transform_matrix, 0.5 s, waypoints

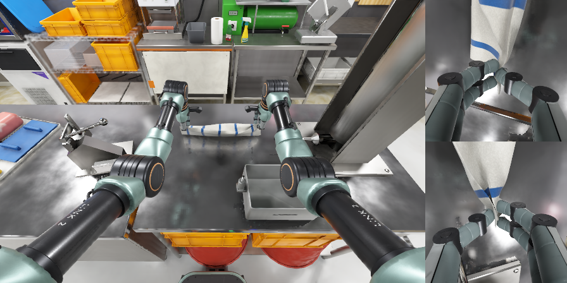R 730 -213 94, 29 1 -96, 96 1 29, 0, tips 0 -10 147, 12 7 148, -12 7 148. L 726 124 92, 28 0 -96, -96 -2 -28, 0, tips 0 7 146, 12 -4 147, -12 -5 146. Base. Head 0 49. Camera 134 0 662, 65 0 -76, 0 -100 0
right matrix: -0.015 0.958 0.288 0.730 1.000 0.014 0.005 -0.213 0.001 0.288 -0.958 0.094; gripper: 0.000; thumb: 0.000 -0.010 0.147; index: 0.012 0.007 0.148; middle: -0.012 0.007 0.148
left matrix: 0.018 -0.958 0.285 0.726 -1.000 -0.018 0.003 0.124 0.002 -0.285 -0.959 0.092; gripper: 0.000; thumb: 0.000 0.007 0.146; index: 0.012 -0.004 0.147; middle: -0.012 -0.005 0.146
base: 0.000 0.000 0.000
head: -0.001 0.856

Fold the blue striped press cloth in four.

right matrix: -0.014 0.995 0.101 0.672 1.000 0.014 0.001 -0.214 0.000 0.101 -0.995 0.052; thumb: 0.000 0.005 0.140; index: 0.012 -0.004 0.143; middle: -0.012 -0.005 0.142
left matrix: 0.019 -0.995 0.096 0.667 -1.000 -0.019 0.004 0.122 -0.002 -0.096 -0.995 0.050; thumb: 0.000 -0.005 0.139; index: 0.012 0.005 0.143; middle: -0.012 0.002 0.143
